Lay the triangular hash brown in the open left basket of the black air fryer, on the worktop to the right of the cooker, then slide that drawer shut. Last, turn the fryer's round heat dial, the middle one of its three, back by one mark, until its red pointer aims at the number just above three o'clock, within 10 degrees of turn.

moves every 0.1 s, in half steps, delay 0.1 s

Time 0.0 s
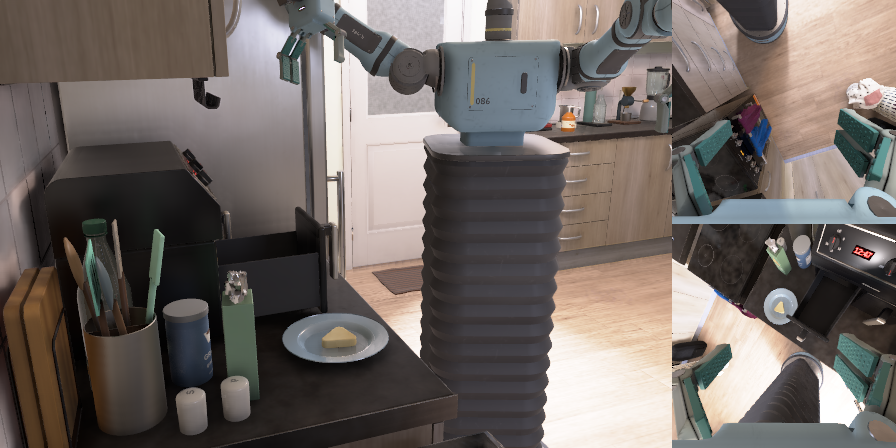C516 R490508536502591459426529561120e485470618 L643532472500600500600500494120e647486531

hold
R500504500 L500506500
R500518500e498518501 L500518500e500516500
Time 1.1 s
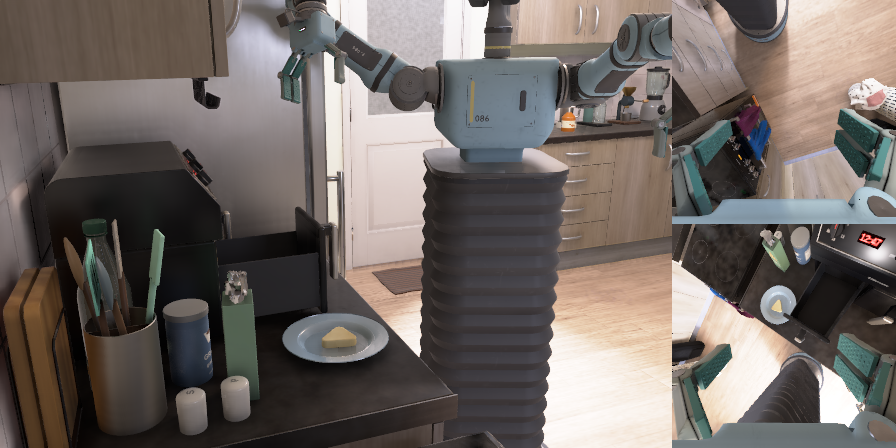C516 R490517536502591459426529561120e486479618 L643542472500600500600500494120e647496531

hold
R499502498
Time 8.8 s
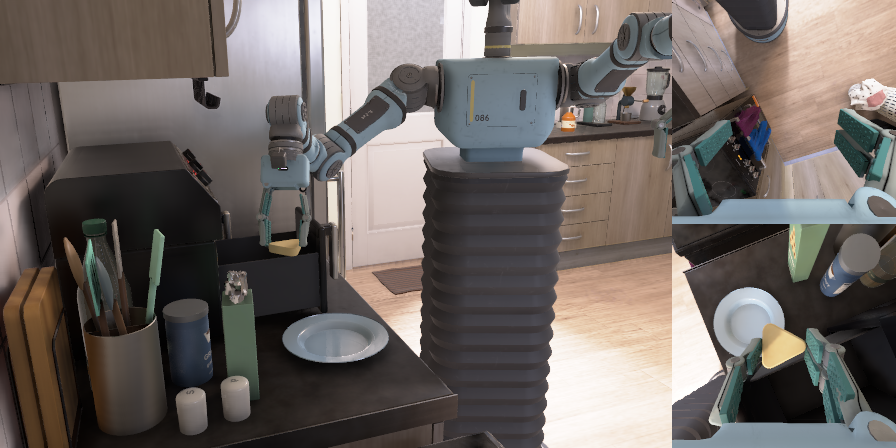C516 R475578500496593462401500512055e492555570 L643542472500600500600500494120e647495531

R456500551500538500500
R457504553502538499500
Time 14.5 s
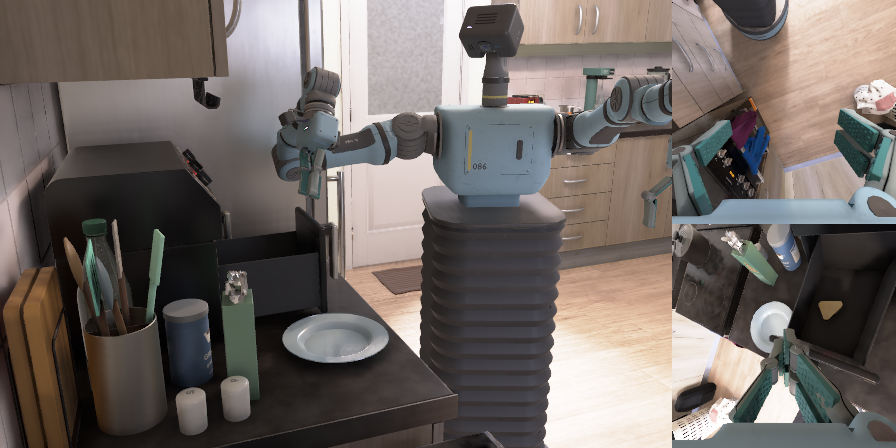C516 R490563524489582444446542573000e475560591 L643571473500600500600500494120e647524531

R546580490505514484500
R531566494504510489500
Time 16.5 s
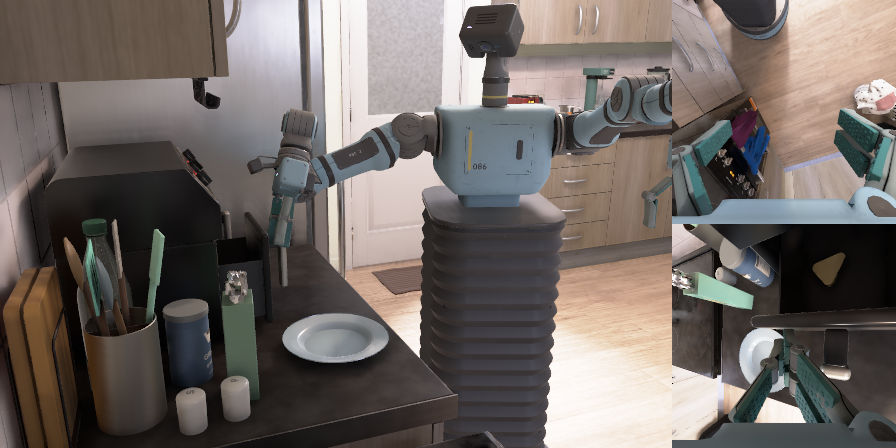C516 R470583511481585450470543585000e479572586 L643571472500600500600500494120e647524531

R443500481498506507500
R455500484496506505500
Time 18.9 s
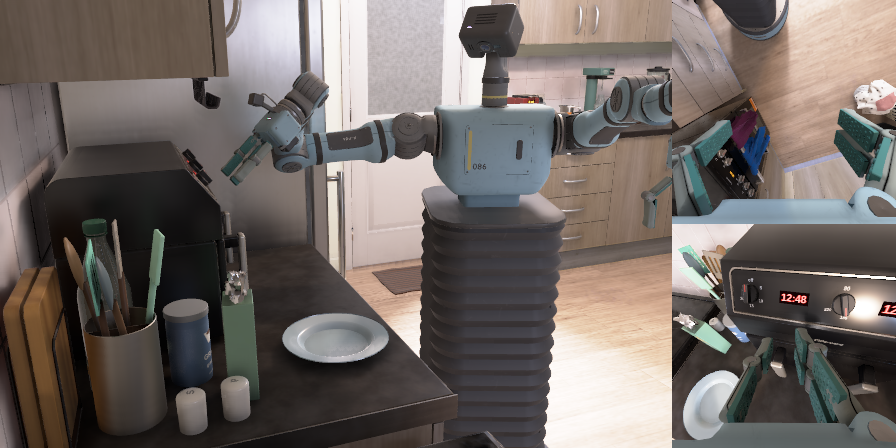C516 R452553528437562453445507583028e473556598 L643571473500600500600500494120e647524531

R491490514507500510500
hold
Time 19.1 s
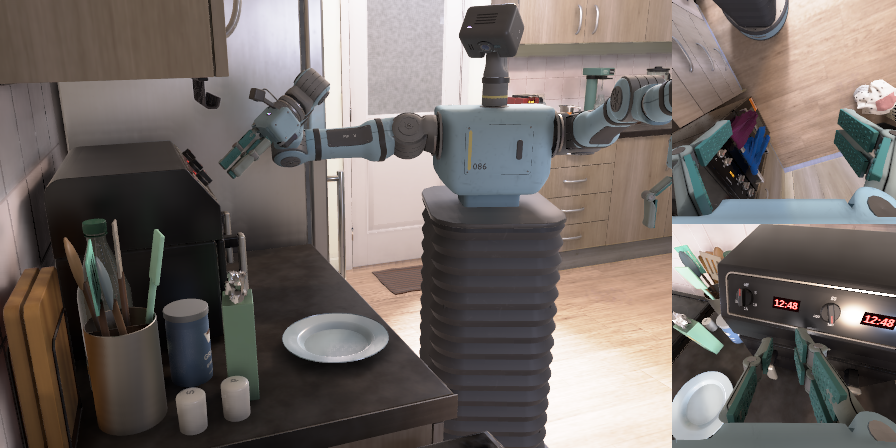C516 R451551530435561455444502583028e472553600 L643571473500600500600500494120e647524531

hold
hold
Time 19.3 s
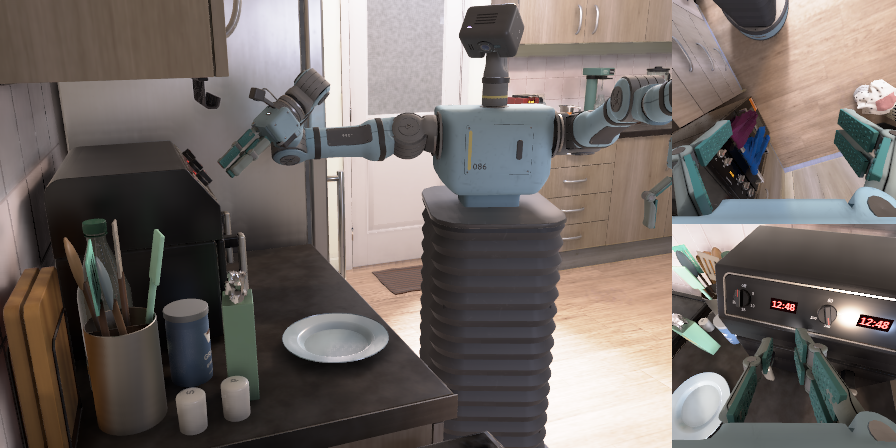C516 R451551530434561456445501583028e472552601 L643571472500600500600500494120e647524531

R498498504
R488500511507502502500
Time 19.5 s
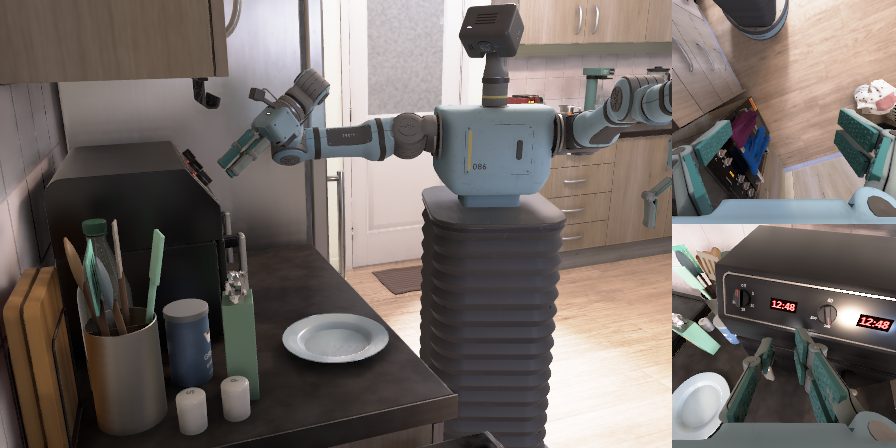C516 R450551530434561456445501583028e472552601 L643571472500600500600500494120e647524531

R473498523515504506500e500458533
R459492531520504510500e505418546
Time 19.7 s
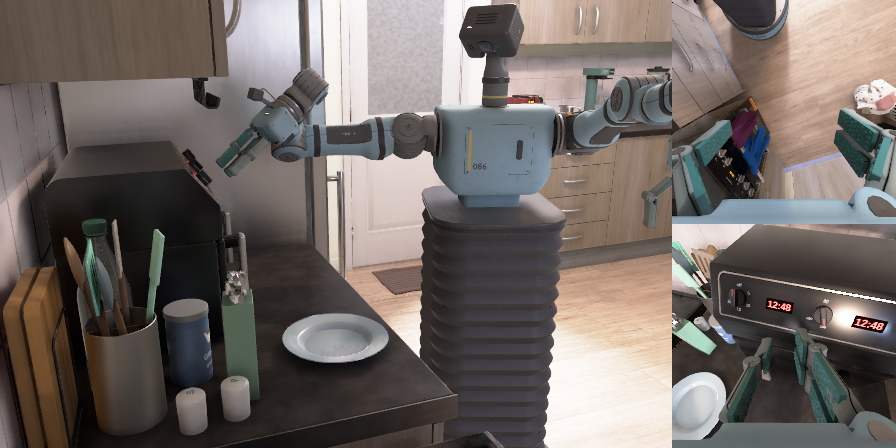C516 R449551532433561458445497584028e472550603 L643571472500600500600500494120e647524531

R458482534524506512500e512396546
R466472528524506512500
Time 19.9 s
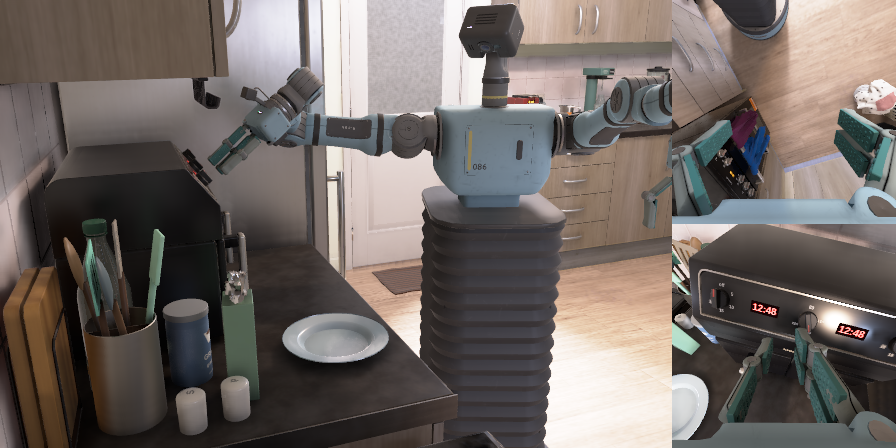C516 R444551535430562465447488584028e472542608 L643571472500600500600500494120e647524531

R478466517520502513500
R491472504514500509500
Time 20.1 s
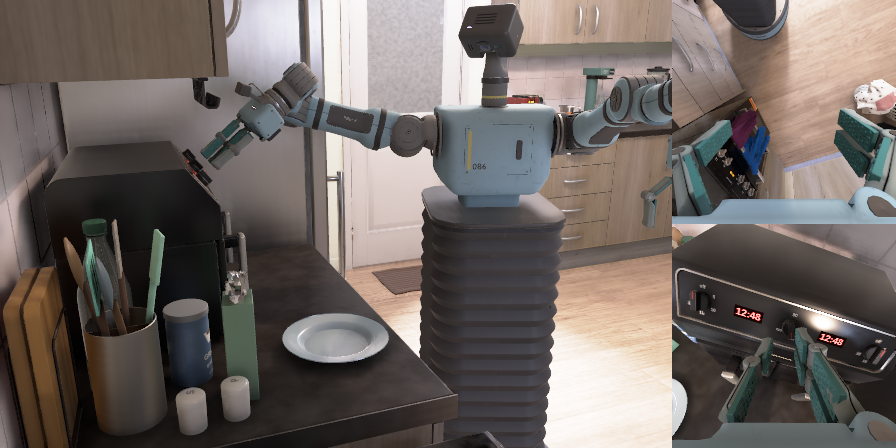C516 R440547538426561472450478584028e474530611 L643571473500600500600500494120e647524531

R497486500506500505500
hold
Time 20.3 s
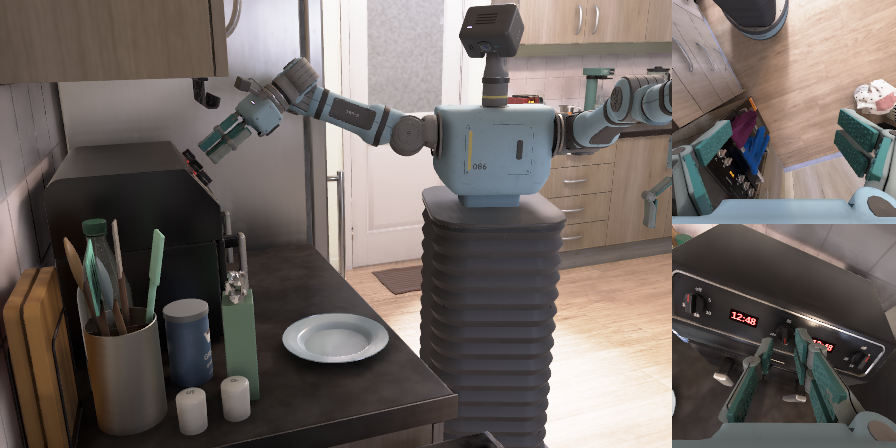C516 R439545538424560475451473583028e477523612 L643571472500600500600500494120e647524531

hold
hold
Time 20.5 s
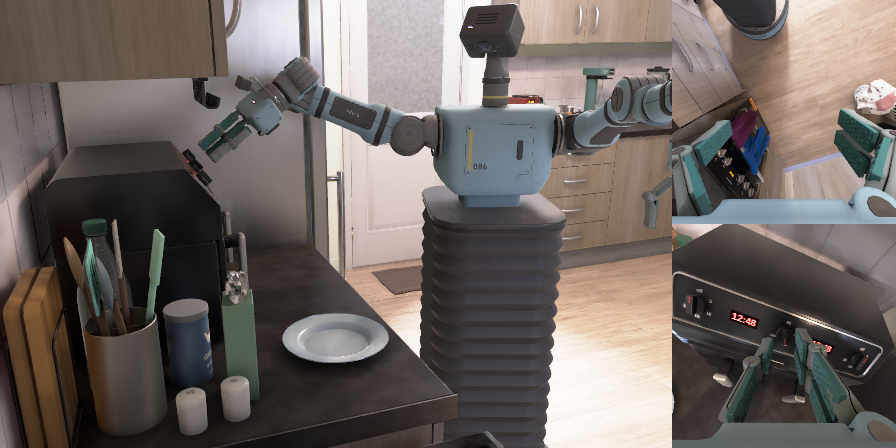C516 R440545538424560475451473583028e477522612 L643571472500600500600500494120e647524531

hold
R493504498500500500497
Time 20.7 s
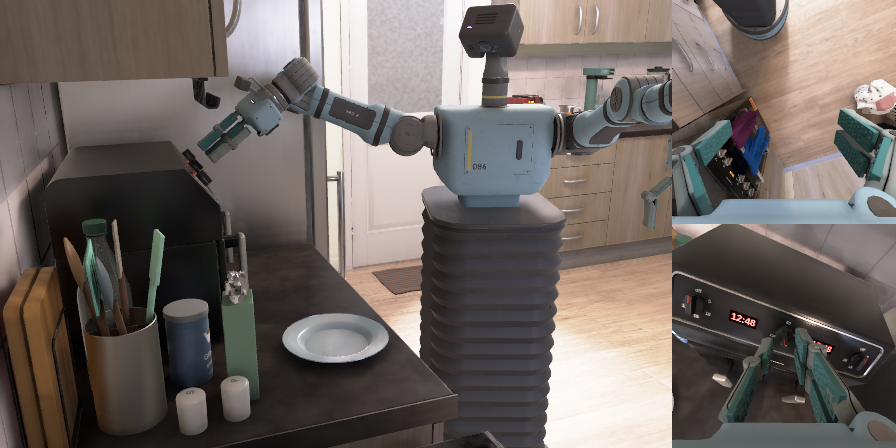C516 R439545538424560474451473583028e477522612 L643571473500600500600500494120e647524531

R486510495
R480516493500502500495
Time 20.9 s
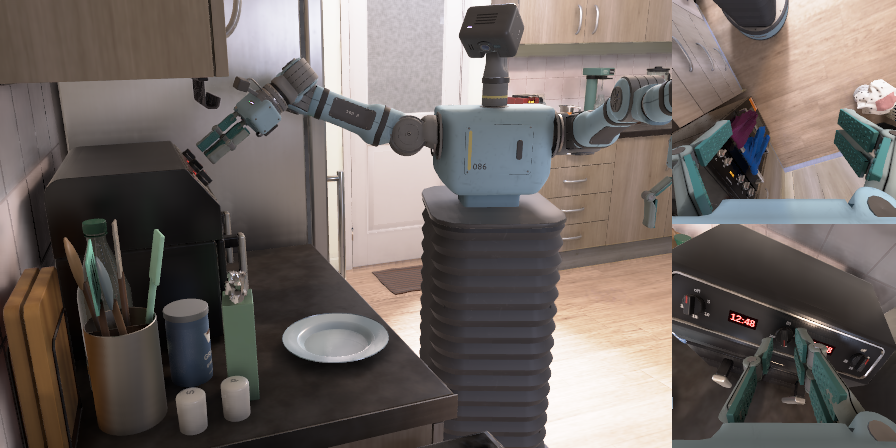C516 R438545538424560474451473583026e477522612 L643571473500600500600500494120e647524531

R475518494
R481514495
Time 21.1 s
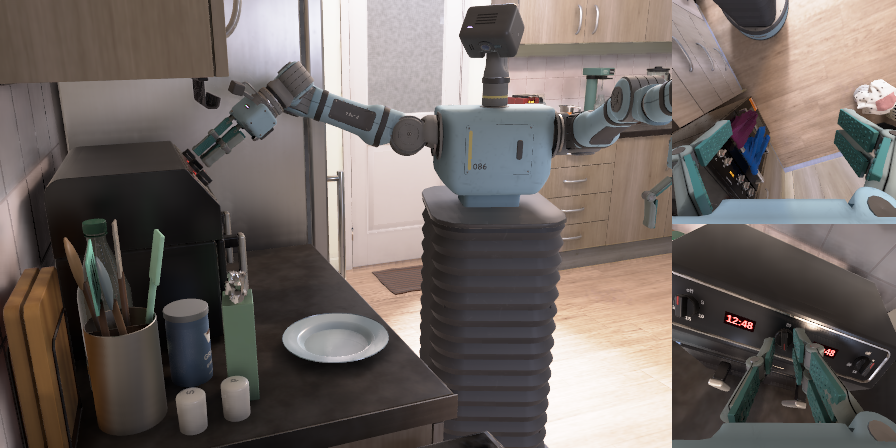C516 R436547537424560475451473583023e477524611 L643571472500600500600500494120e647524531

R488510497
R494504499
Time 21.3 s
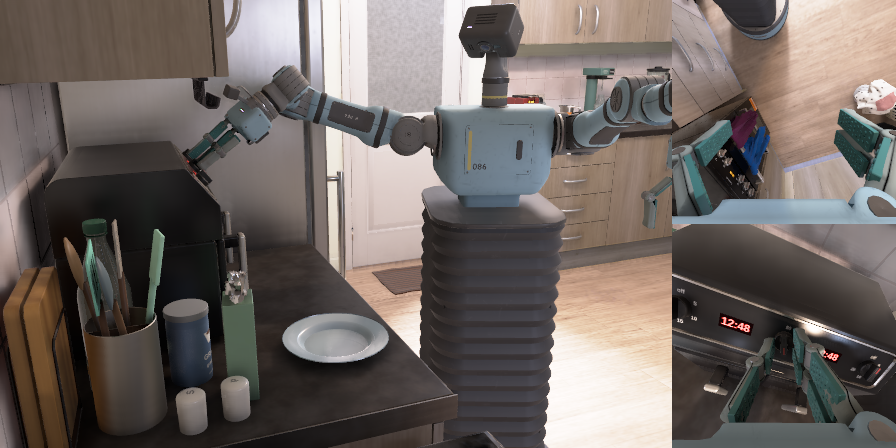C516 R434549537424560475451473583023e476526610 L643571472500600500600500494120e647524531

R500500500
hold
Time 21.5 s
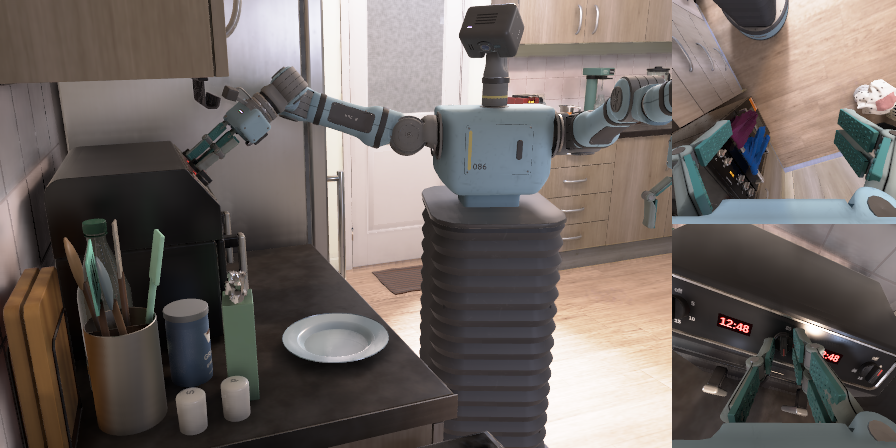C516 R433549537424560475451473583023e475527610 L643571472500600500600500494120e647524531

R500500500500500500477
hold
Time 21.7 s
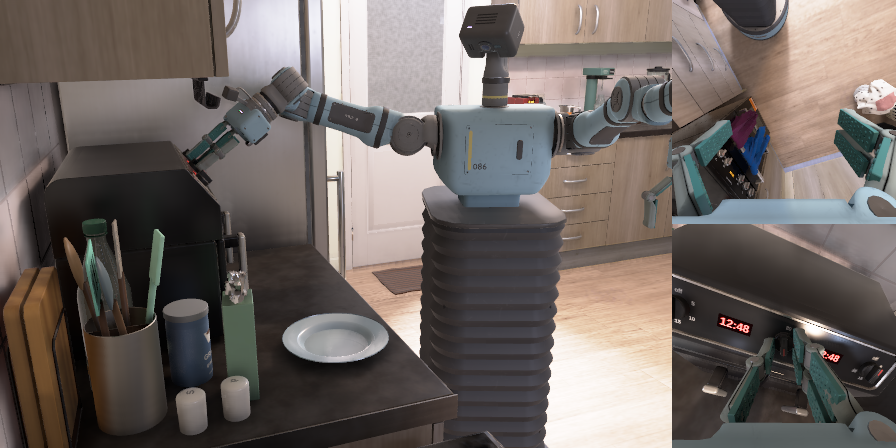C516 R433549536424560475451473583023e476527610 L643571472500600500600500494120e647524531

hold
hold
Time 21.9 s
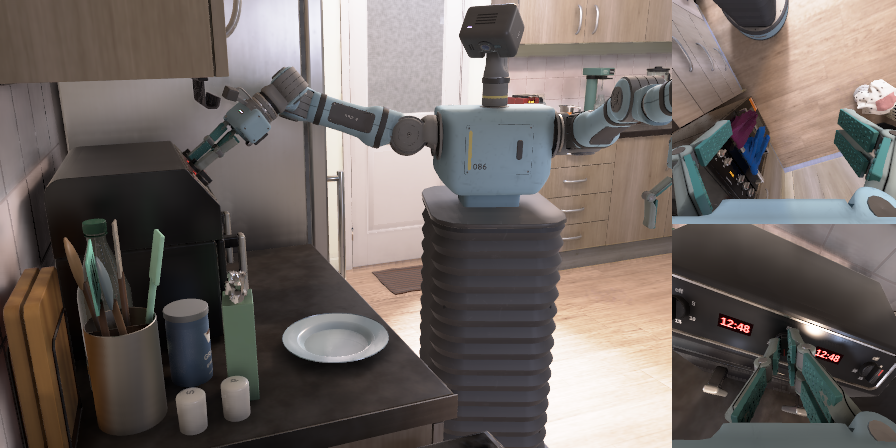C516 R433549536424560475451473583008e475527610 L643571472500600500600500494120e647524531

R500500500
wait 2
R500500500512490503500
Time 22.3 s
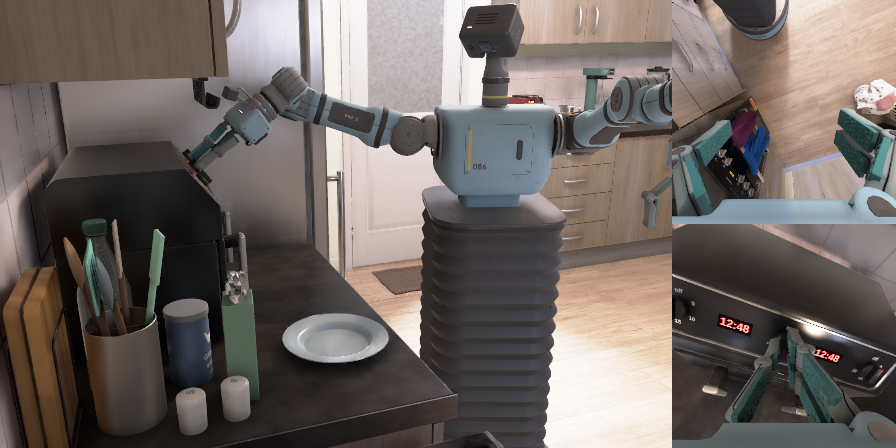C516 R433549536424560475451473583008e476526610 L643571472500600500600500494120e647524531

R500500500527478509500
R500500500548462516500
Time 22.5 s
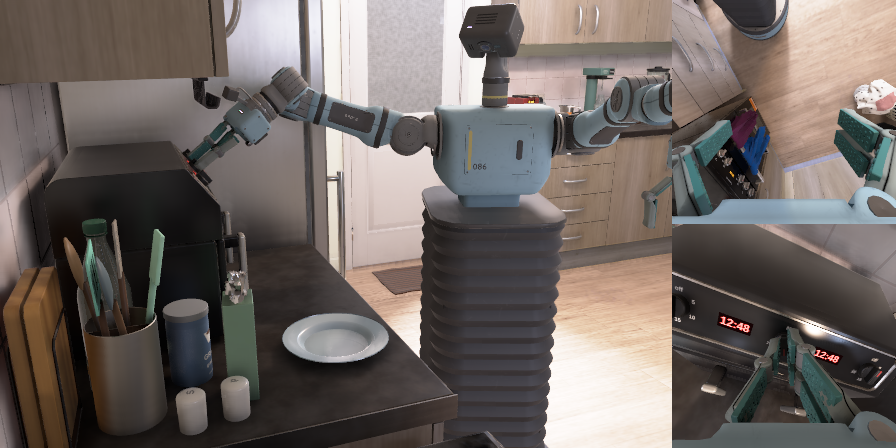C516 R433549536424560475449469581008e476526610 L643571472500600500600500494120e647524531

R500500500567448522500
R500500500573444523500
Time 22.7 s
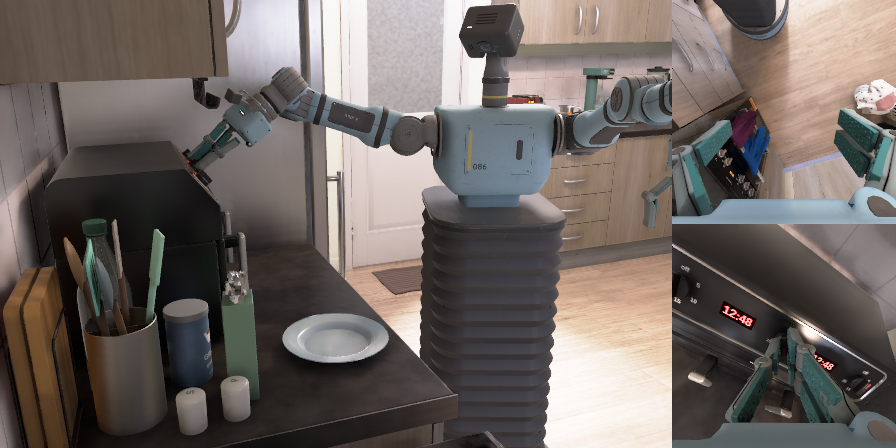C516 R433549536424560475442453566008e475527610 L643571472500600500600500494120e647524531

R500500500574442524500
R500500500575442523500
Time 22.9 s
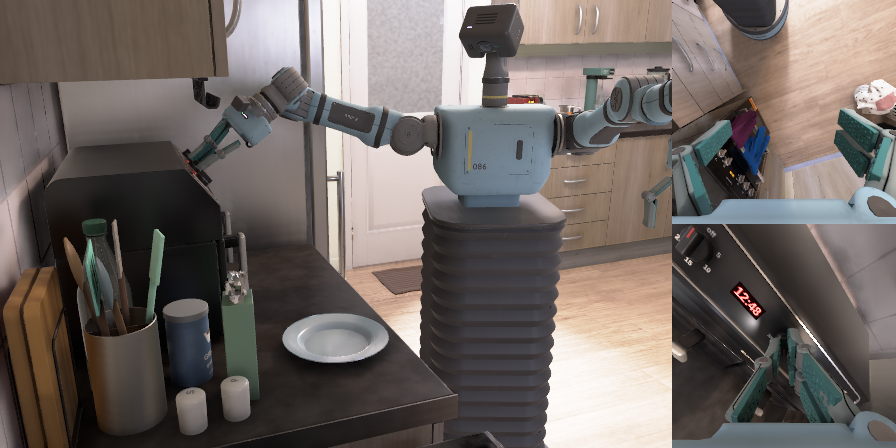C516 R433549536424560475436434538008e476527610 L643571473500600500600500494120e647524531

R500500500574444524500
R500500500557456519500
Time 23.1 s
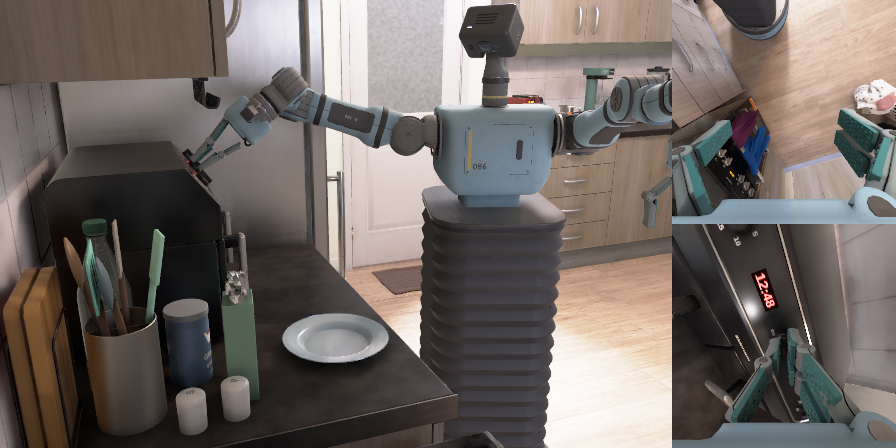C516 R433549536424560475438422504008e475527610 L643571473500600500600500494120e647524531

R500500500537472512500
R500500500519486505500
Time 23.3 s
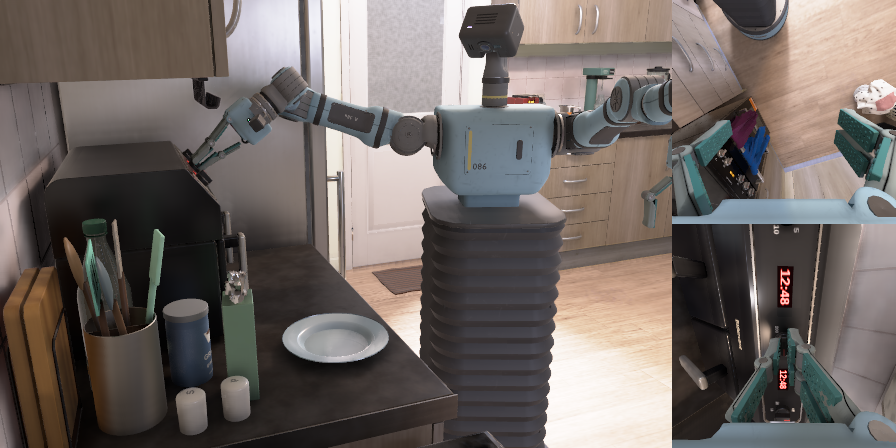C516 R433549536424560475446420475008e475527610 L643571473500600500600500494120e647524531

hold
hold
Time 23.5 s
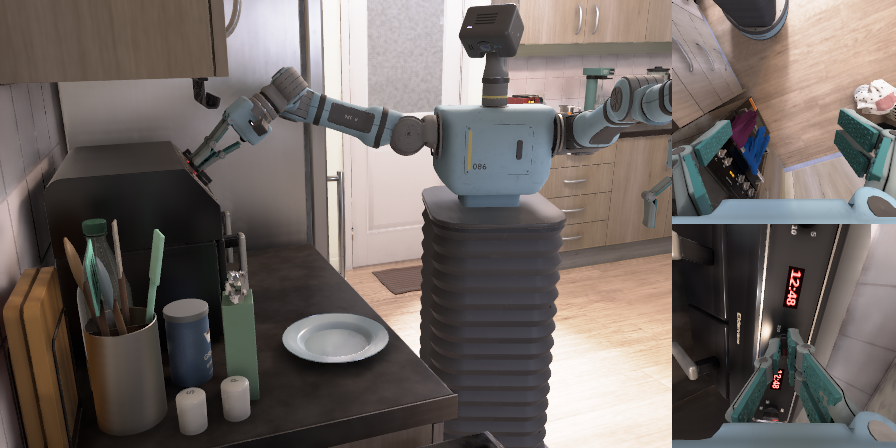C516 R433549536424560474450421465008e475527610 L643571473500600500600500494120e647524531

R500500500500502500514
hold
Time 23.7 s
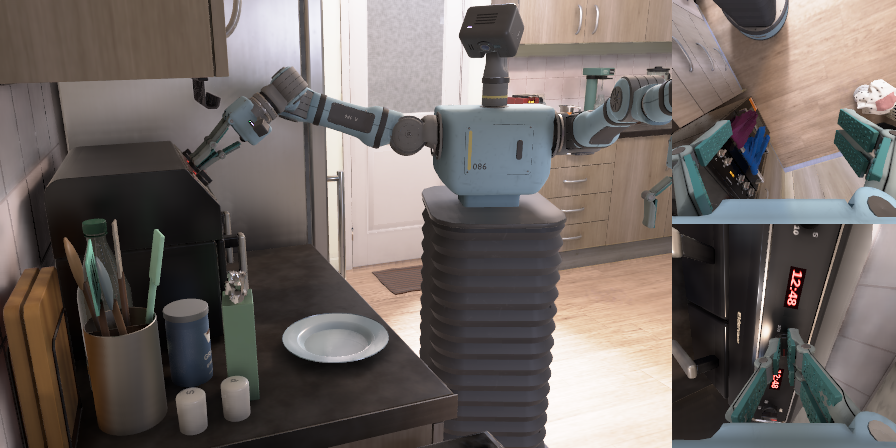C516 R433549536424560474450421465008e475527610 L643571473500600500600500494120e647524531

hold
hold
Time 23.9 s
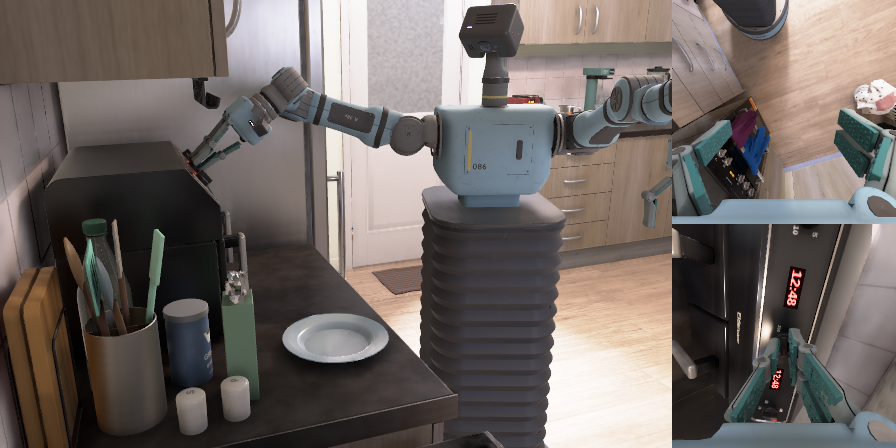C516 R433549536424559475450421465017e475527610 L643571473500600500600500494120e647524531

R501500502500500500508
R511492504
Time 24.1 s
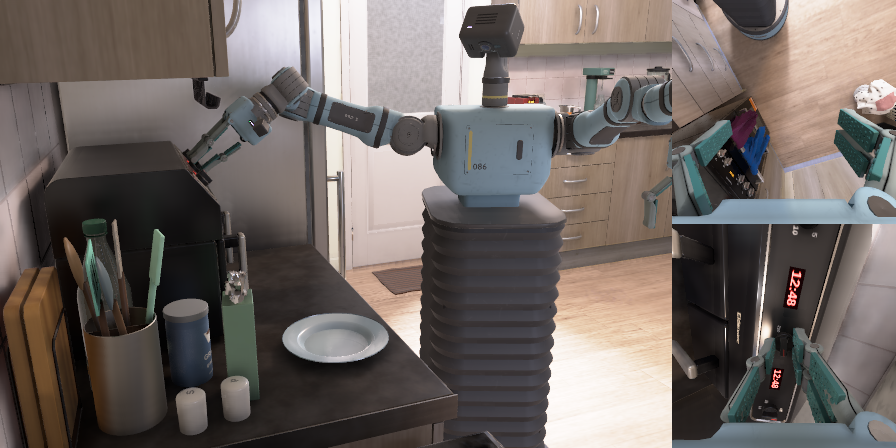C516 R433549536424560475450421465023e476526610 L643571472500600500600500494120e647524531

R520482507500500500520
R538470514
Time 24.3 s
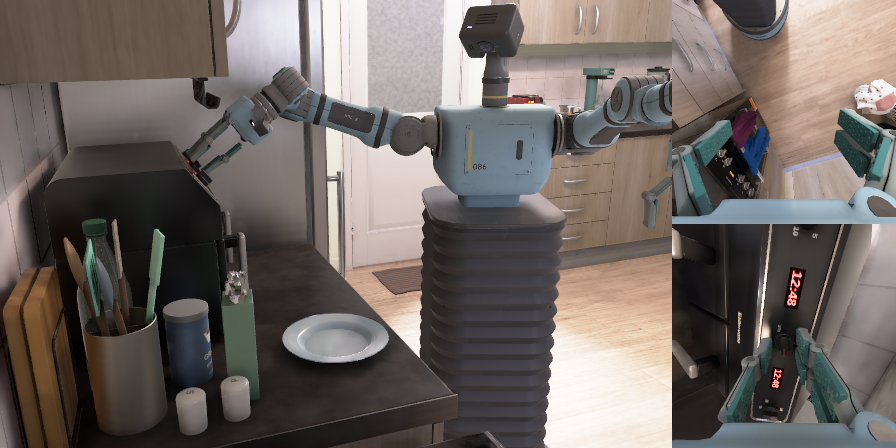C516 R434549537424559475450421465030e476526610 L643571472500600500600500494120e647524531

R551460517500500500527
R552460518
